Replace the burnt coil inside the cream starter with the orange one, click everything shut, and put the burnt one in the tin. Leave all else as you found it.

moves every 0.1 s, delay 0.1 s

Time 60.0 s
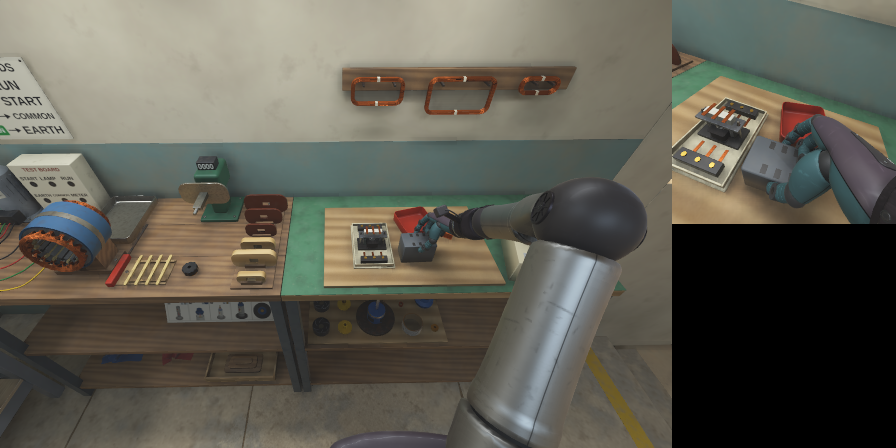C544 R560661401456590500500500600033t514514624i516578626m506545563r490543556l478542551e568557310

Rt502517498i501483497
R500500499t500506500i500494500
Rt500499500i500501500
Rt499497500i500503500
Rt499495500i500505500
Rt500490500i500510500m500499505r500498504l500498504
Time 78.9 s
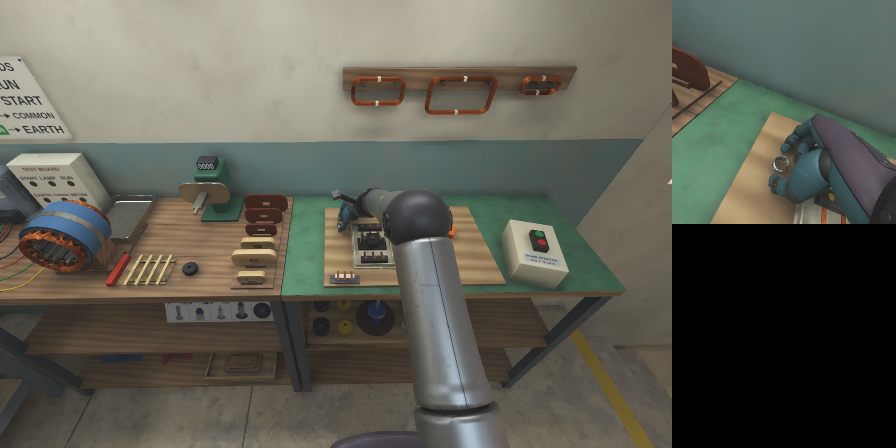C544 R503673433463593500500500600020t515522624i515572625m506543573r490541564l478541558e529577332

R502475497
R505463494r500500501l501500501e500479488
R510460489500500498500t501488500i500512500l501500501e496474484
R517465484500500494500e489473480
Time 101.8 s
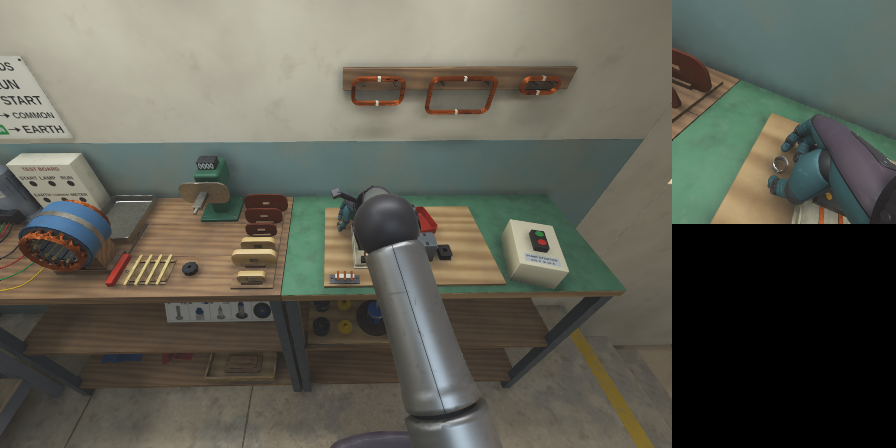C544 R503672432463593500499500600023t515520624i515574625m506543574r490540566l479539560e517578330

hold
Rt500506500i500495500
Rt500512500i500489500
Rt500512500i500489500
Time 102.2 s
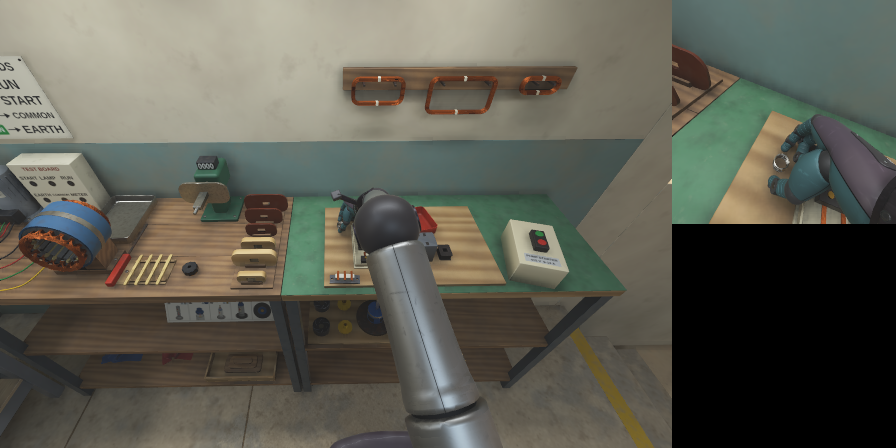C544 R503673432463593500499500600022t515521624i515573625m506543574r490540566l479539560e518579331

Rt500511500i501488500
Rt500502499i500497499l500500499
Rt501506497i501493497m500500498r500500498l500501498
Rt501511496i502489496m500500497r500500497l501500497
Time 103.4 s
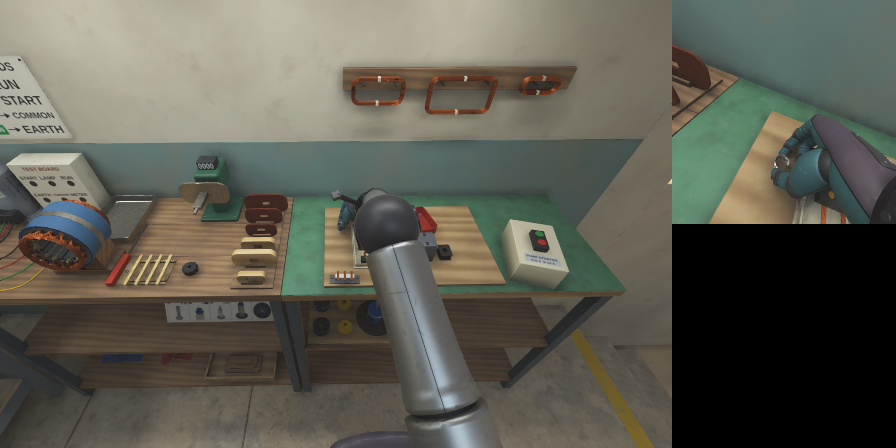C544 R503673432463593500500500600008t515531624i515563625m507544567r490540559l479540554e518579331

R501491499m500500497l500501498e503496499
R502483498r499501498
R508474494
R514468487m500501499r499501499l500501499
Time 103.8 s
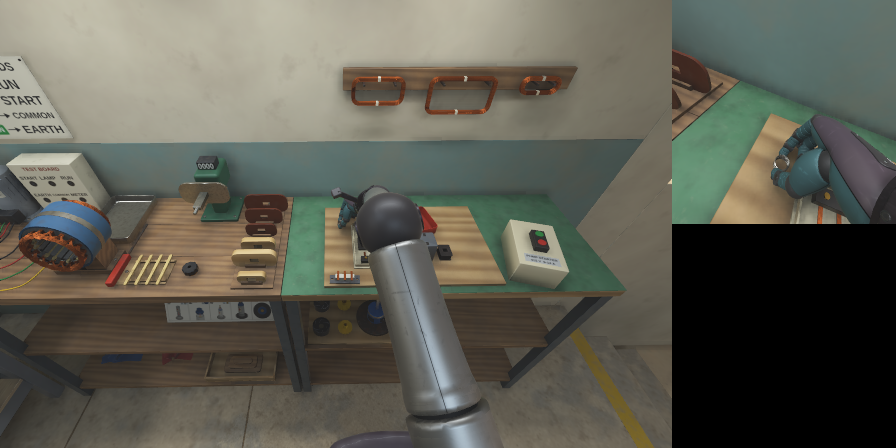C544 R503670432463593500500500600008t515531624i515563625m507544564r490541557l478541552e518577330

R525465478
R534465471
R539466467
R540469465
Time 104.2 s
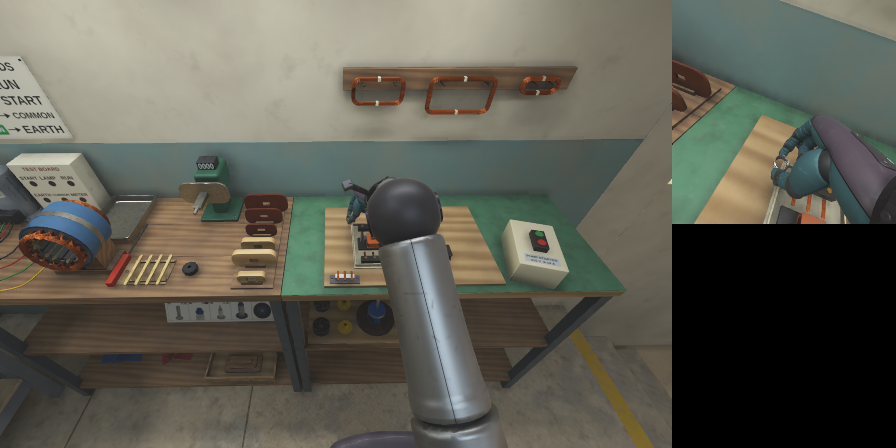C544 R512659425463593500500500600008t515531624i515563625m507545563r490542556l478542551e521567324

R539477466
R536488469
R528507476e520490494
R519523483
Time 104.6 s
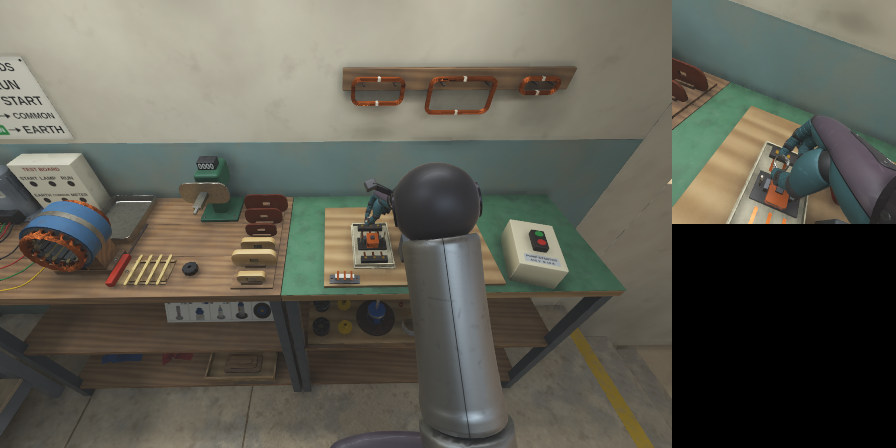C544 R524652414463593500500500600008t515531624i515563625m507545563r490542556l478542551e527556316

R510529491
R505526496
R501516498
hold
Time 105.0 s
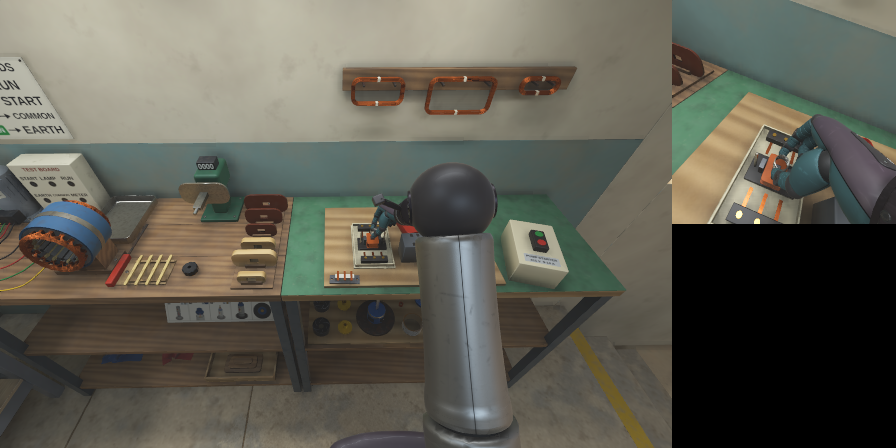C544 R528661411463593500499500600008t515531624i515563625m507545563r490542556l478542551e532557318

hold
R501500499500501500500
hold
hold
R500500499501500500500
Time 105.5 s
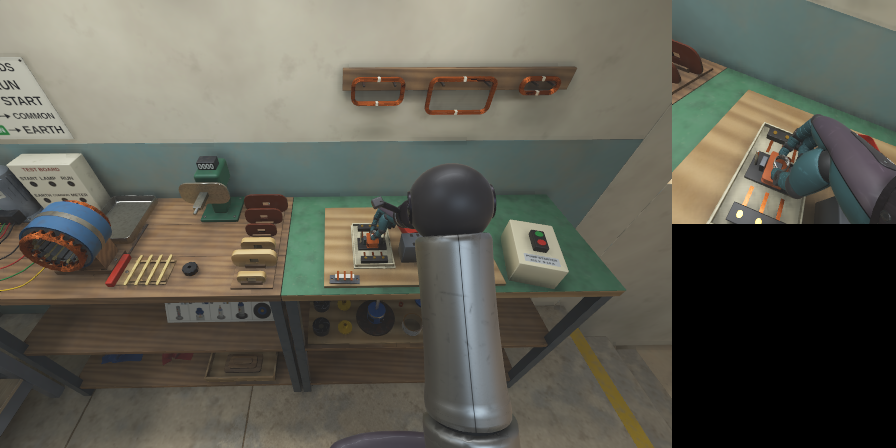C544 R528662411463593500500500600008t515531624i515563625m507545563r490542556l478542551e533558319

R499500499
R499502499
R500503499
R500505499
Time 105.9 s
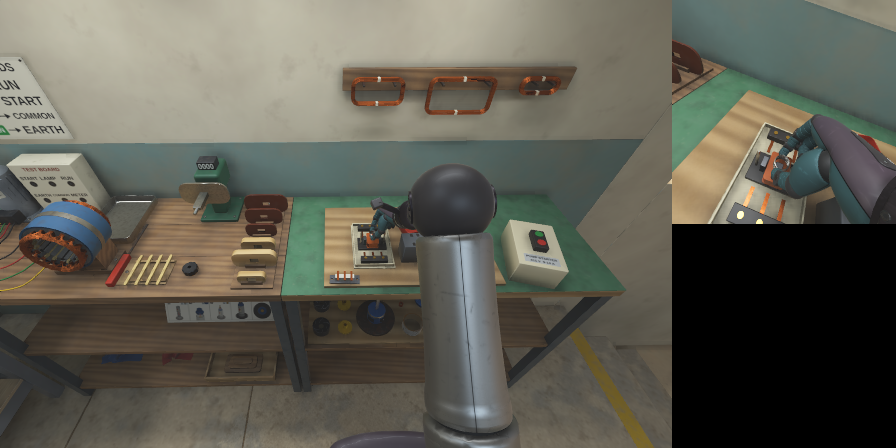C544 R527663411463593501500499600008t515531624i515563625m507545563r490542556l478542551e533558319

R501506499
R501505499
hold
R500500499
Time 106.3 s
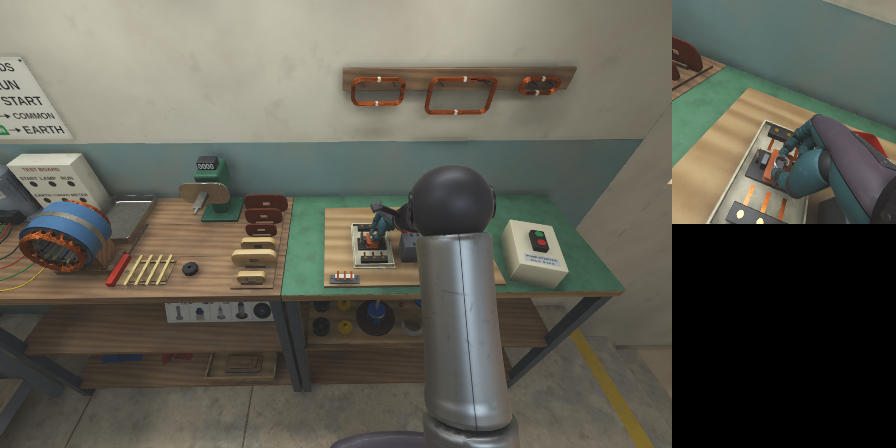C544 R527665411463593501500499600008t515531624i515563625m507545563r490542556l478542551e533559320

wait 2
Rt501506499i501494499
Rt500499500i500499500
Rt500498500i500502500
Rt500496500i500504500
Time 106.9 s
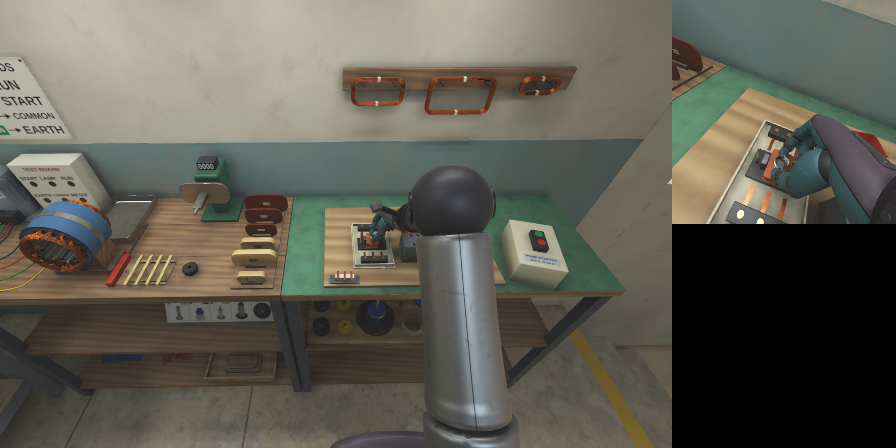C544 R527665411463593501500499600009t515530624i515564625m507545563r490542556l478542551e533559320

Rt500493500i500507500m500500502r500499502l500499501
R501499499t500491500i500506500m500500506r501497503l501498505
Rt500491500m500498507r500499506l500499503
Rt500497500m500499507l501499505
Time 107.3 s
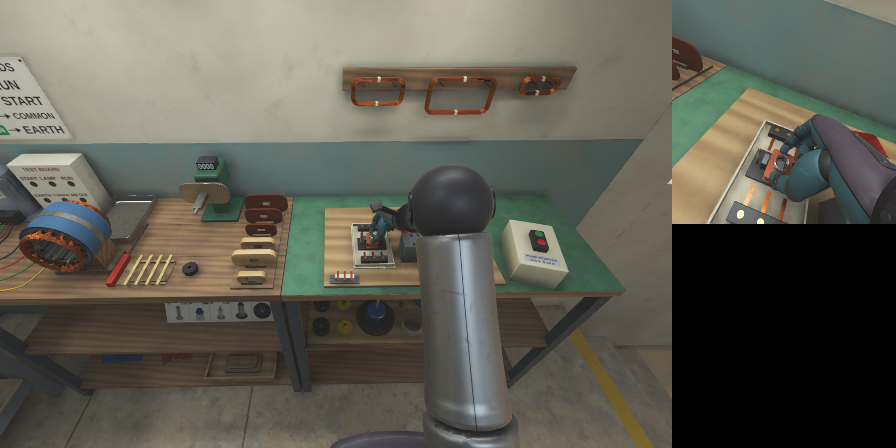C544 R527665411463593501500499600018t515524624i515571625m507544566r490541558l478541553e533559320

Rm500500505r500499503l500499504
Rt500502500r500500502
R500494499m500500502r500500502l501499502
R500485499r500501503l501500501
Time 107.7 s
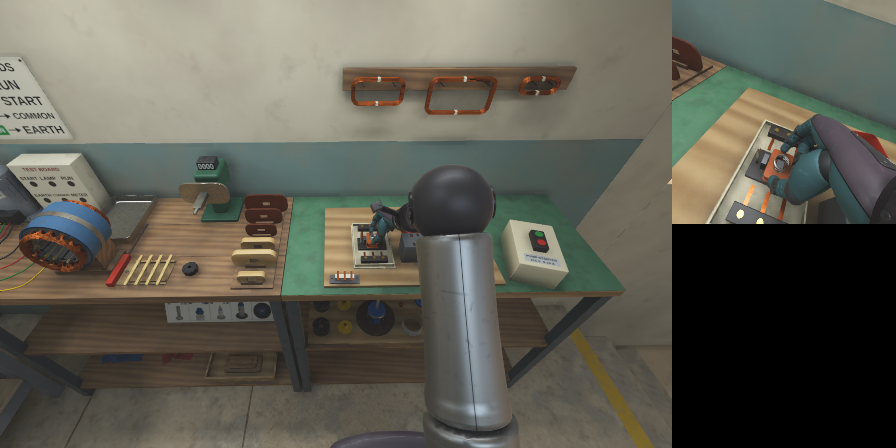C544 R527665411463593501500499600022t515521624i515572625m507544573r490539563l478539558e533559320

R499473496r500500502l501500501
R497464492r500500502l500500501
R491468481500500499500
R482483468
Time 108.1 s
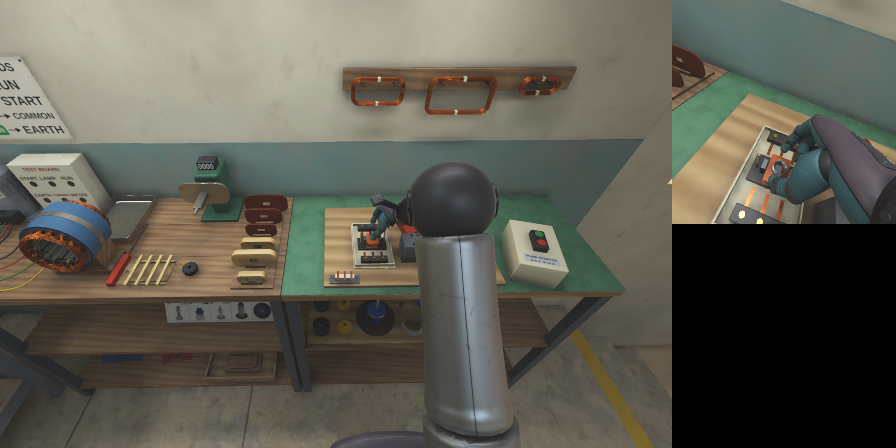C544 R527658410463593501500499600021t515522624i515572625m507543574r490540565l479539559e531555316

R475502456500500498500
R470515448500499498500
R468521444
R468523443499499498500
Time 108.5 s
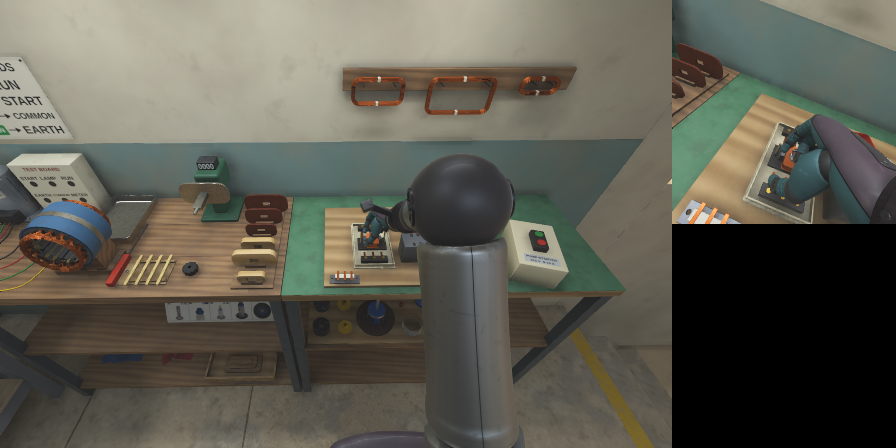C544 R519655398464593501500499600021t515522624i515572625m507543574r490540566l479539560e529547307

R472521449499500498500
R478517460499500498500
R486511474
R494506486
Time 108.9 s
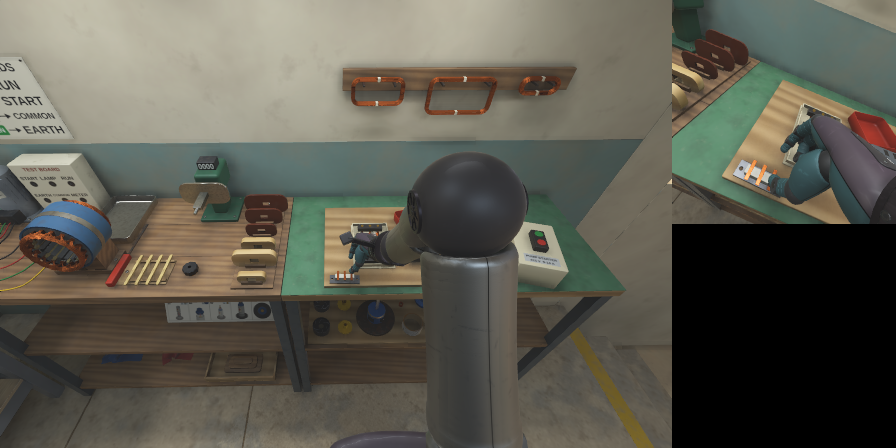C544 R509663381467594500500499600021t515522624i515572625m507543574r490540566l479539560e527544301

hold
hold
hold
R501503501500501500500
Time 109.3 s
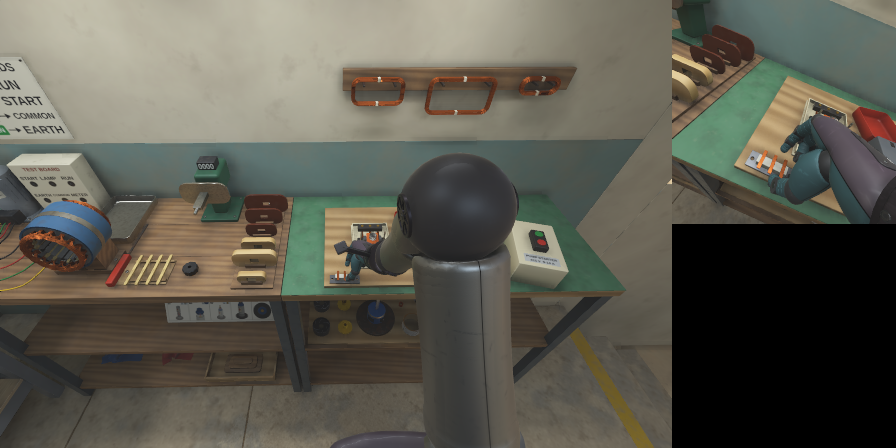C544 R507664377467594500500500600021t515522624i515572625m507543574r490540566l479539560e525543301

R501508502
R501515503500502499500
R500519503
R500519501
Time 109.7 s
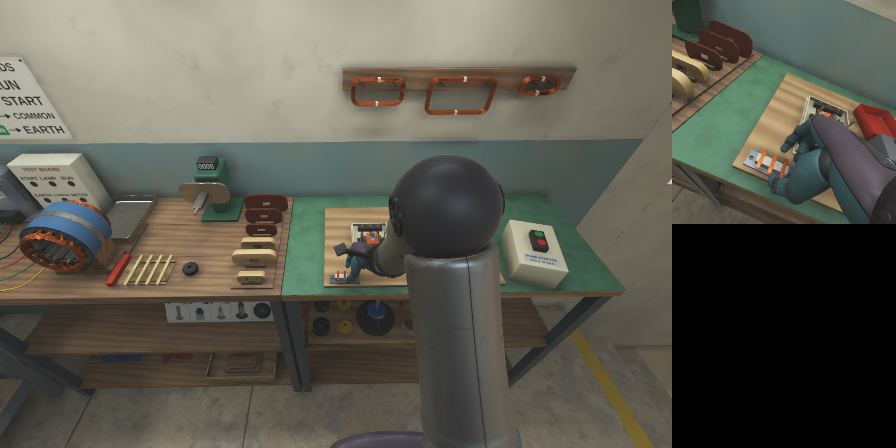C544 R507668378468595500501500600021t515522624i515572625m507543574r490540566l479539560e524545303

R501515500500501500500
R501509499
hold
hold
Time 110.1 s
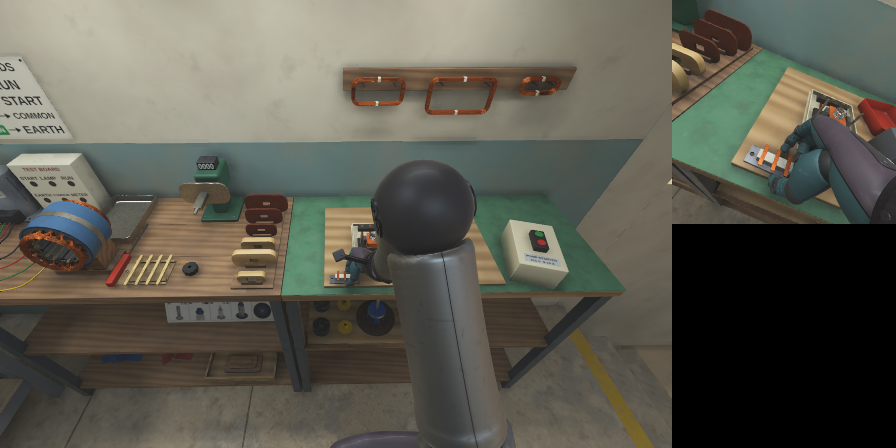C544 R507673378468595501502500600021t515522624i515572625m507543574r490540566l479539560e520549306

Rt500504500i500495500
hold
Ri500495500
Rt500503500i500495500
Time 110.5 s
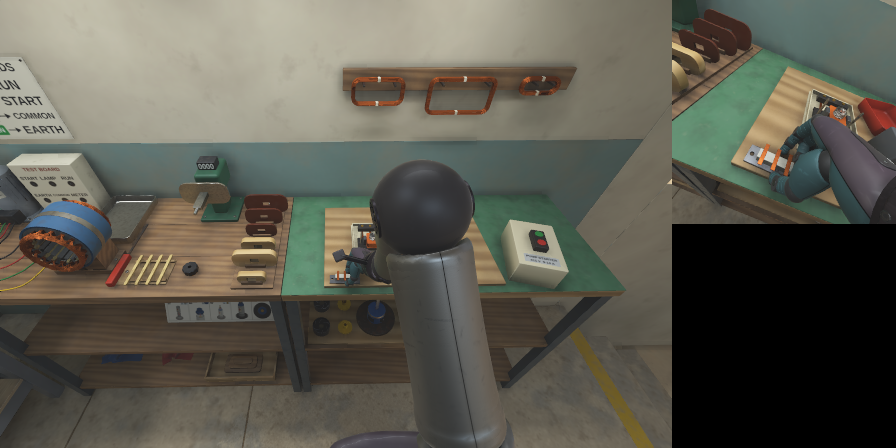C544 R507673379468595501502500600016t516525624i515568625m507543574r490540566l479539560e520549307

Rt499503500i500495500
Ri500495500
Rt499503500i500494500
Rt500503500i500495500
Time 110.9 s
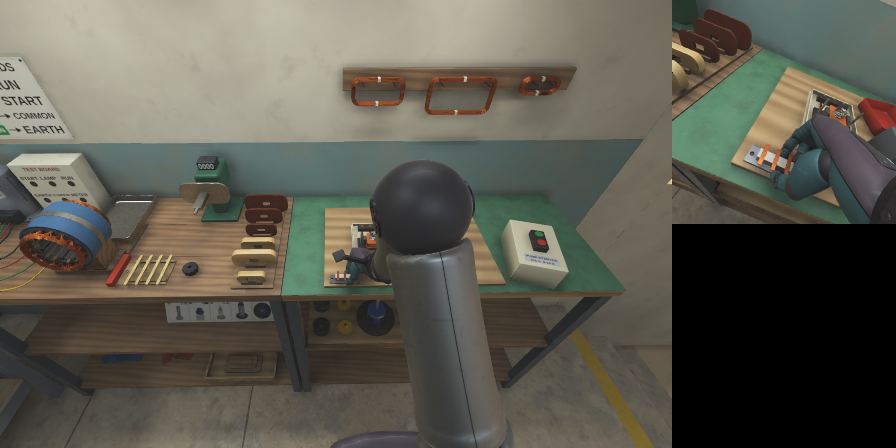C544 R507673379468595501502500600010t515528624i515563626m507543574r490540566l479539560e520549307

Rt501504500i501494500
Rt500504500i501494500
Rt500501500i500496499
Rt500506498i501493497m500500499r500500499l500500499
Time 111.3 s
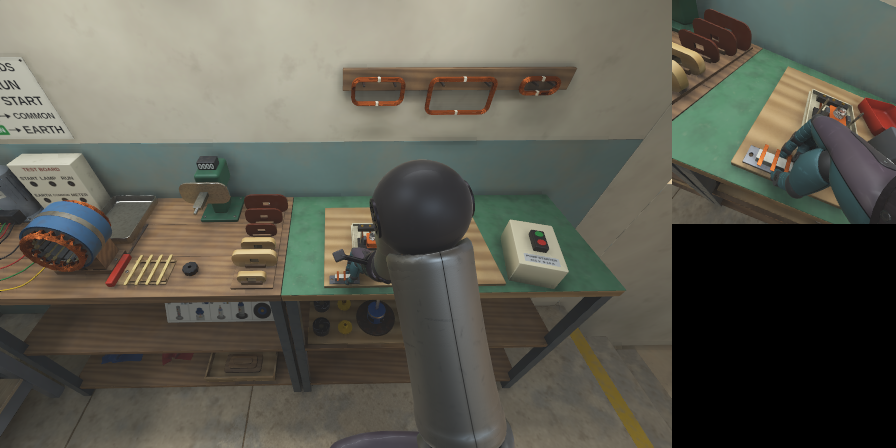C544 R507673379468595501502500600006t515530625i516558627m507543574r490540566l479539560e520549307

Rt501510497i502490496m500500497r500500497l501500497
Rt501512497i502489496
Ri502488496m500500497r500500497
Rm500500497r500500497l501500497
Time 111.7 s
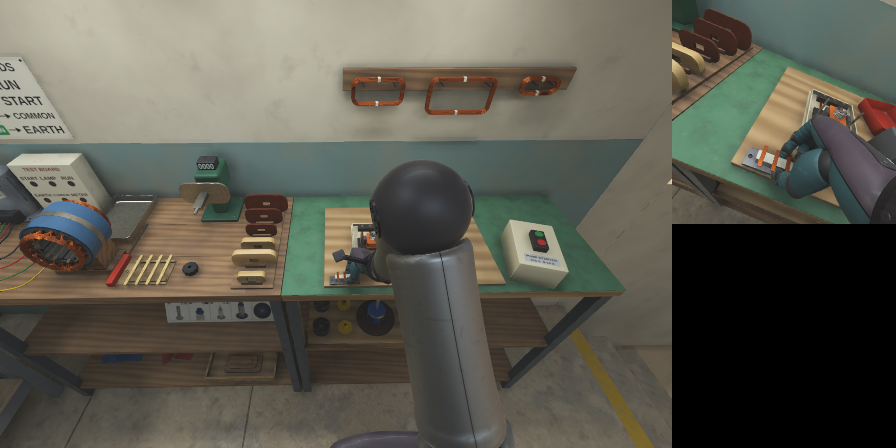C544 R507673378468595501502500600004t515532624i516558626m507543571r490540563l479539557e520549307

Rm500500497
Rm500500497r500500497
Rm500500497r500500497l500500498
hold
R501498499m500500497r500501498l500501498
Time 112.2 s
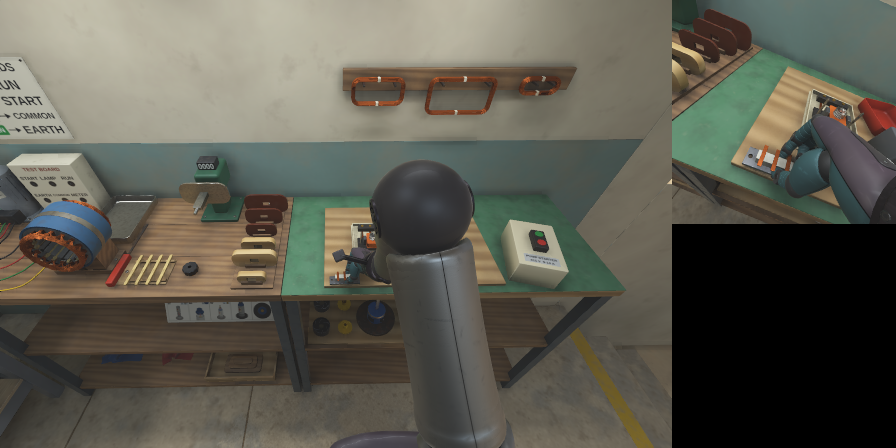C544 R507673379468595501502500600004t515532624i516558626m507543568r490540560l479539555e520549307

R501492499
R501484500
R506475506m500501498r500501499l500501499
R512469515501500500500
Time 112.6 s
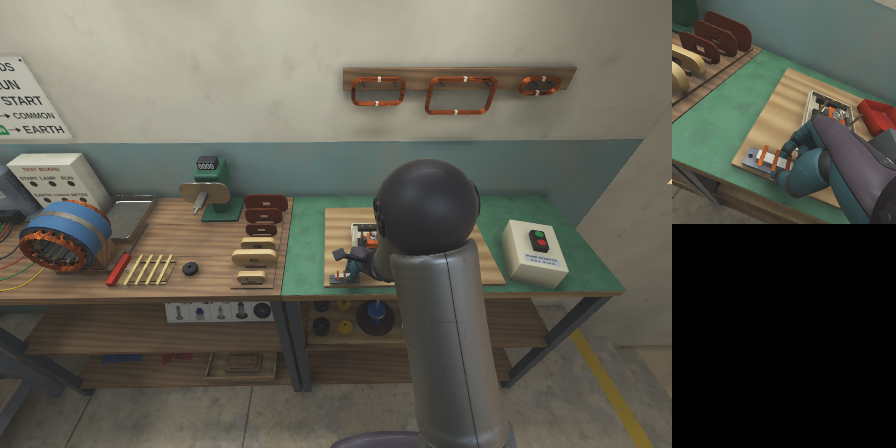C544 R507671378468595501502500600004t515532624i516558626m507544564r490540558l479540552e521548305

R521467527502500500500e533491494
R527467537503501500500r499501499l500501499e528497500
R531469542e517502504
R532470544502501500500
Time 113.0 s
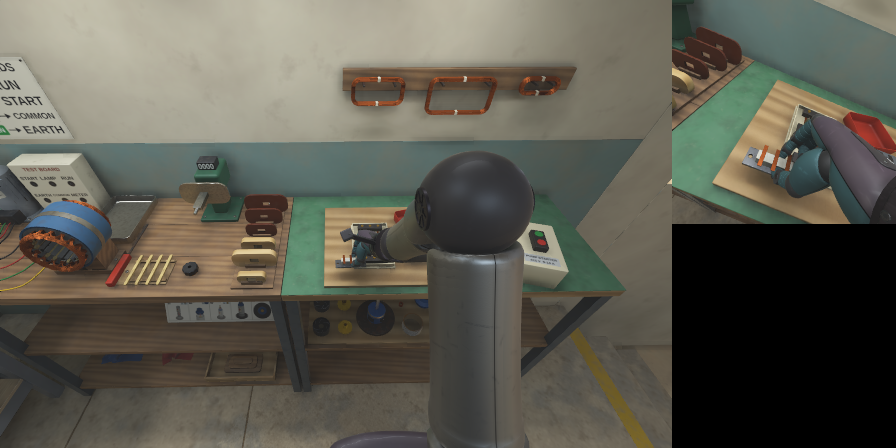C544 R513661387468595502503498600004t515532624i516558626m507545563r490541557l478541551e531544303

R533472544503501500500r500502499
R532475544503501500500
R528488539
R523502531502500500500
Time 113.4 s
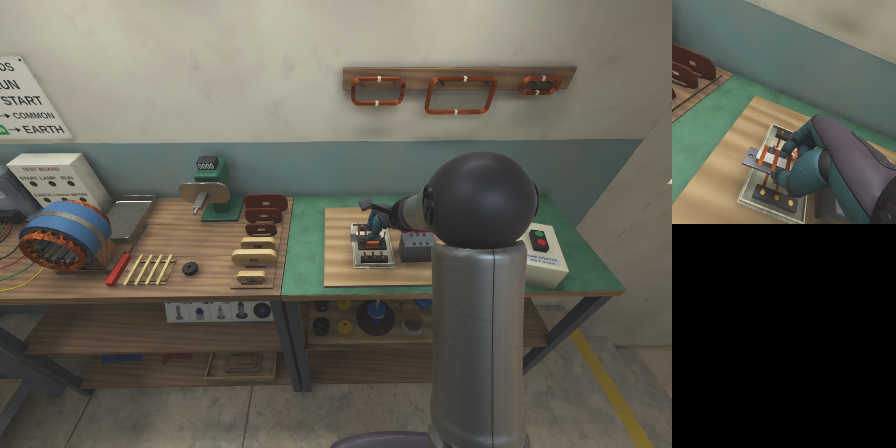C544 R524651402468595506504495600004t515532624i516558626m507545563r490543556l478542551e532546306

R515514519
R508518510
R504513503
R501506500
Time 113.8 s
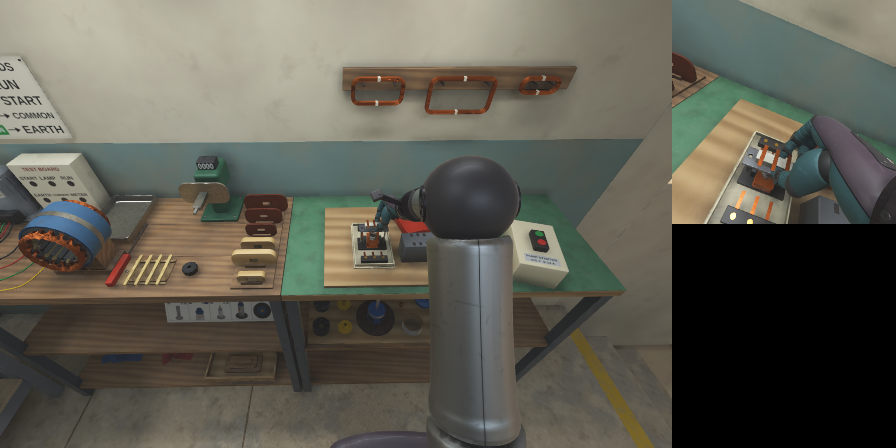C544 R530654411468595507504494600004t515532624i516558626m507545563r490543556l478542551e534552313

hold
hold
hold
R501500500499502501500
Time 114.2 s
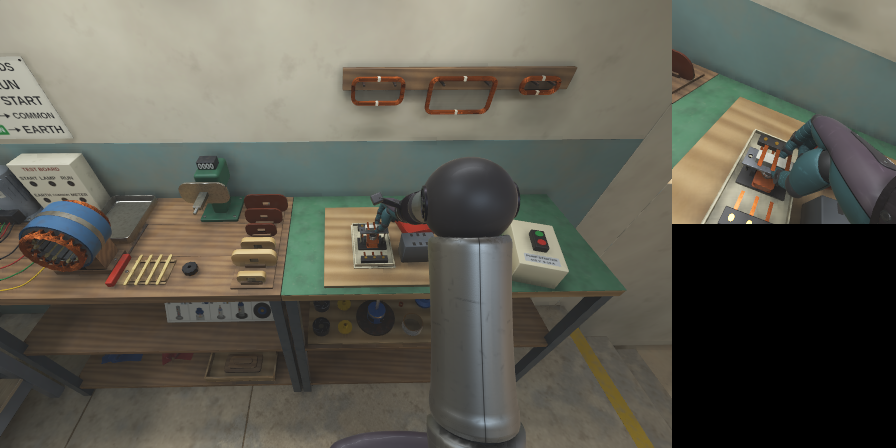C544 R530656411468595507504494600004t515532624i516558626m507545563r490543556l478542551e535552314

R500501500
R500502500498502501500
R500502499499501501500
R500502499
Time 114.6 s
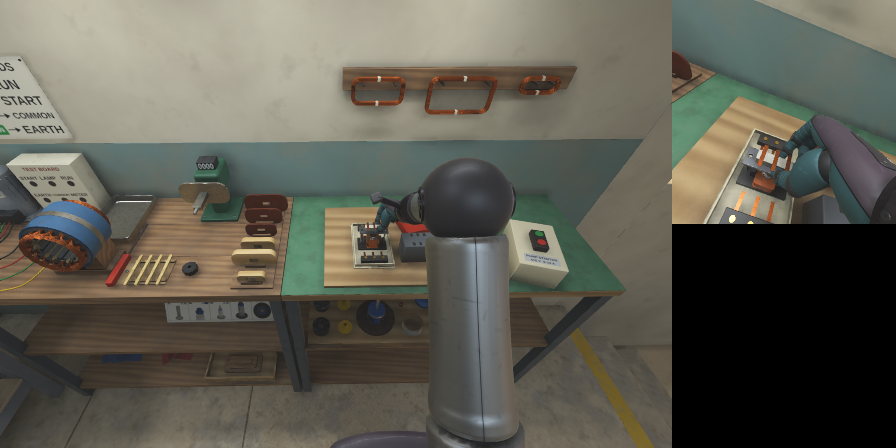C544 R530656411467594506506496600004t515532624i516558626m507545563r490543556l478542551e534553314

R500503499
R500505499
R501508499
R501508499
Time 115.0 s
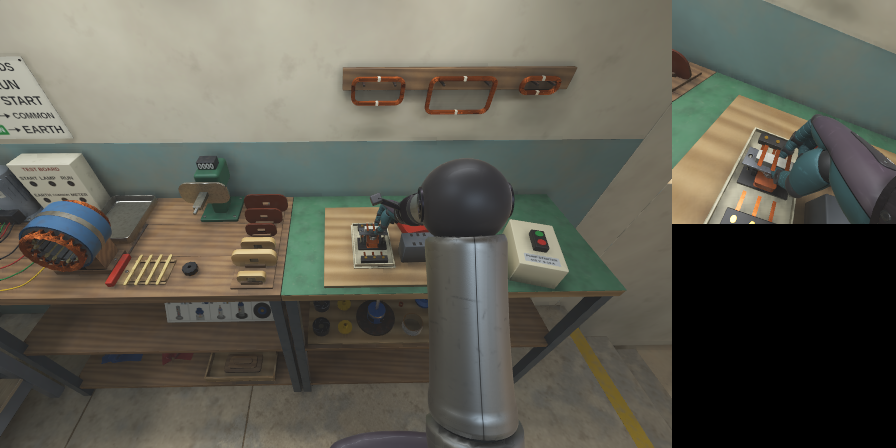C544 R530658411467594506506496600004t515532624i516558626m507545563r490543556l478542551e534554315

R501507499
R501504499
hold
hold
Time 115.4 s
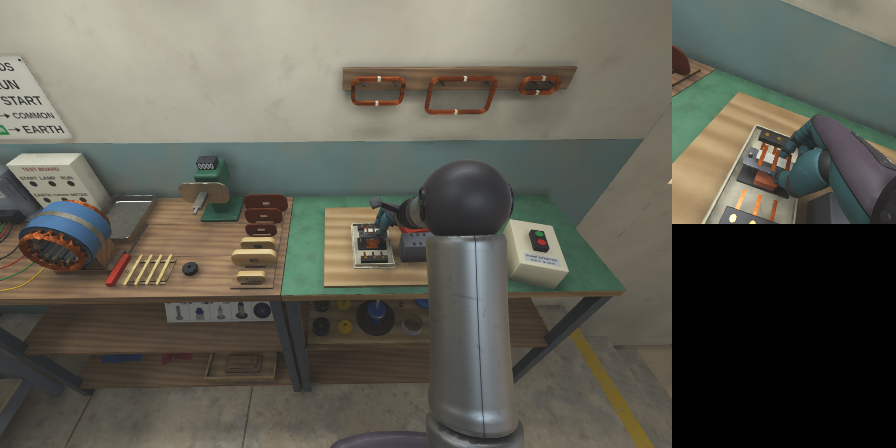C544 R530660411467594506506496600004t515532624i516558626m507545563r490543556l478542551e535555316

hold
Rt501508498i502490497m500500501r500500501l500500501
Rt500501499i500500498m500498503r500499502
Rt500493500i499510499m499499507r500498505l501498505
Rt500490501i499514500r500497508l501497507
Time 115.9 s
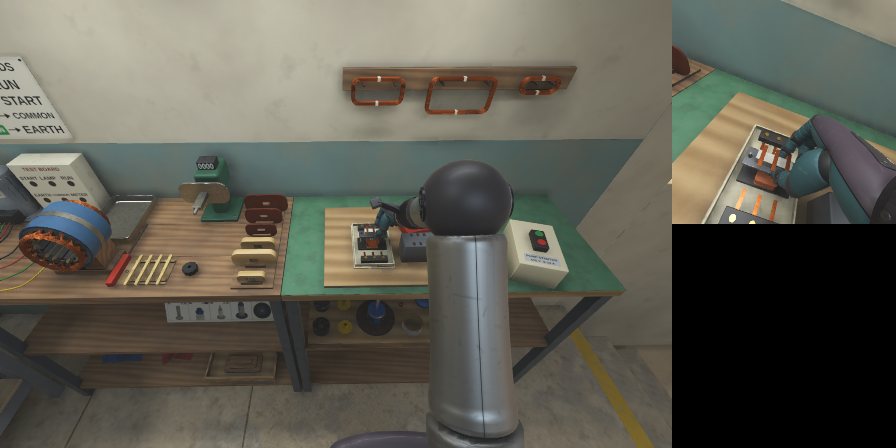C544 R530660411467594506506496600004t515532624i516559625m507543565r490543557l478542552e535555316

Rt500489501i499515501m500500504
Ri499507500m500500502r500499505l500499504
Rt500498500m500500502
Ri500499500m500500504
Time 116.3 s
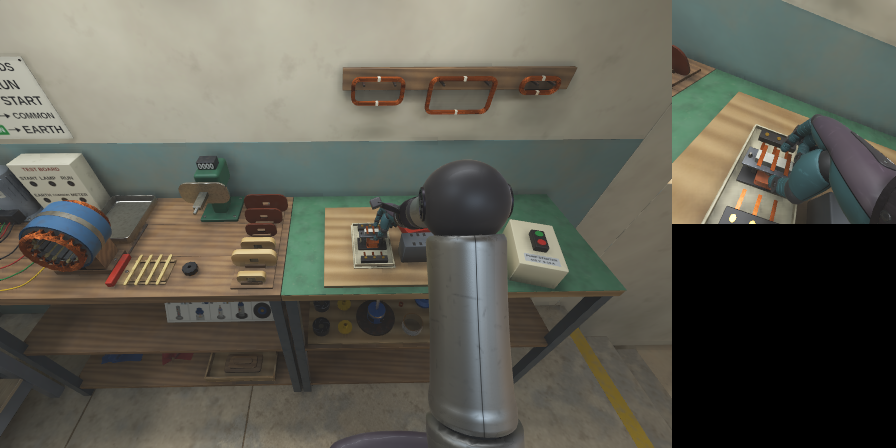C544 R530660411467594506506496600022t515521625i515573625m506543571r490540565l479539559e535555316

Rt500501500m500500502
Rm500500502
R500494499
R501487498
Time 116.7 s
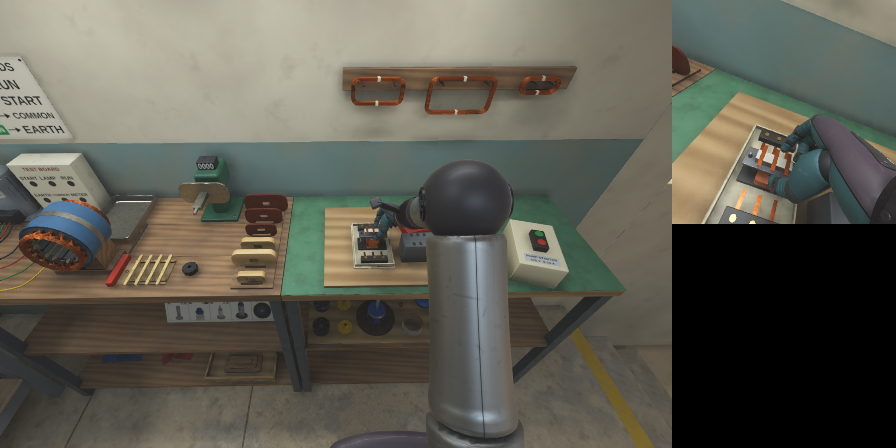C544 R530660411467594506506496600021t515521625i515572625m506543573r490540566l479539559e535555316

R507480496
R518478492499499502500
R532480487499498503500t500488500i500512500
R547486482498497505500t500482500i500518500e526493493
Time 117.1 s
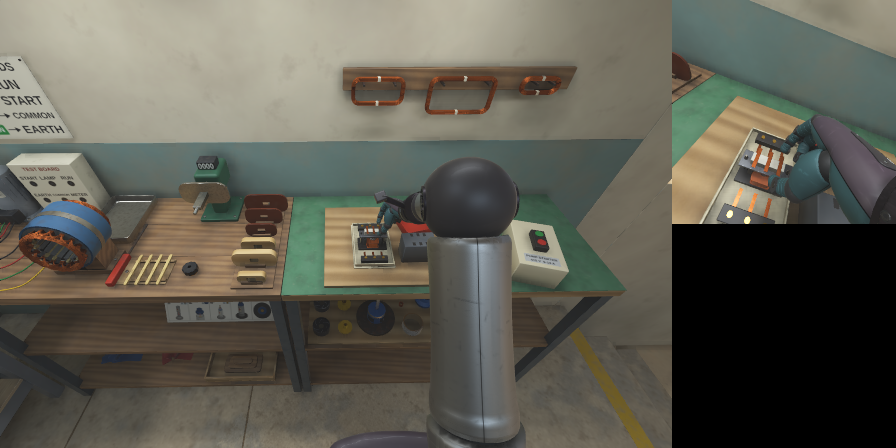C544 R533654410466594506505496600022t515521625i515573626m506543574r490540566l479539559e535552314

R557491478498497506500
R561493476498496507500
R554495478498497506500
R542496483498497505500
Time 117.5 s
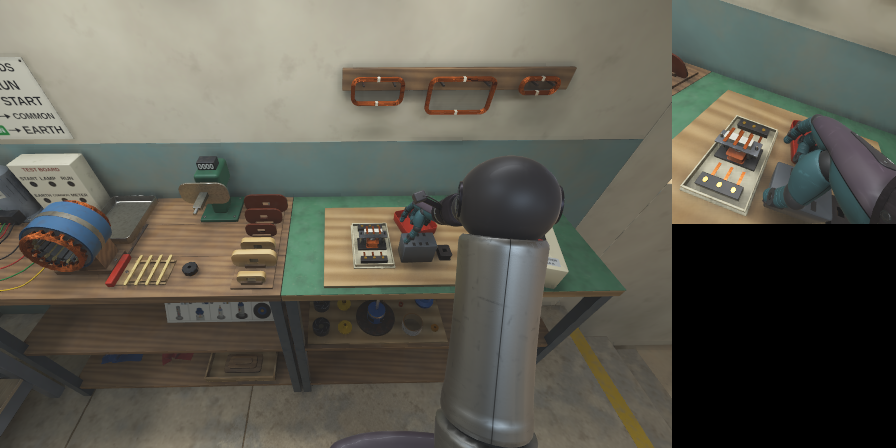C544 R551651403459591502502498600047t515504625i515590626m506543574r490540566l479539559e544551311

R526498489
R514498494
R505499497
hold
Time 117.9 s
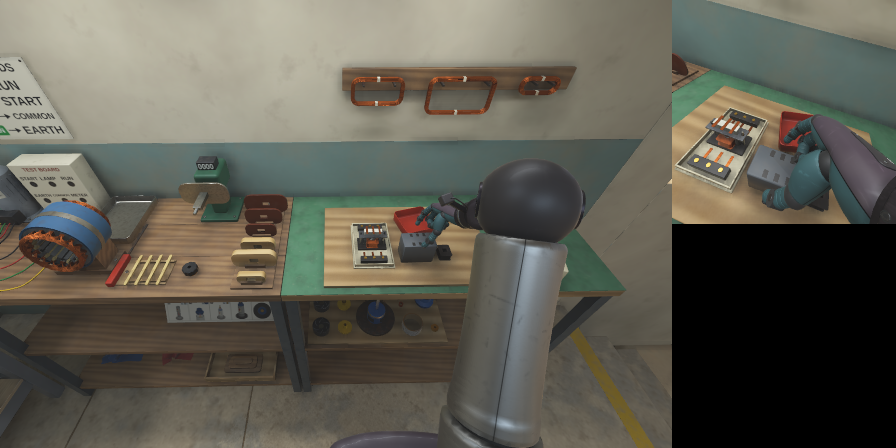C544 R560650399456590500500500600048t515503624i515590626m506543574r490540566l479539559e550552311

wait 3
R500504501500499500500
R500510503500498500500
R500518505500497500500
R500523504
